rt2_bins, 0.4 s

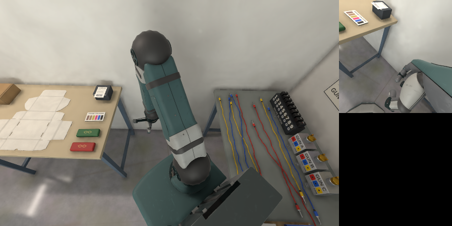R 418 -23 160, -25 29 -92, 81 -45 -36, 12, tips 18 27 106, 17 66 108, 7 43 74. Base. Head -37 55. Camera -3 130 953, 46 -34 -82, -60 -80 0

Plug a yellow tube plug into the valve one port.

0 128 128 128 128 128 128 223 128 128 128 128 128 128 128 128 128 170 124 92 128 128
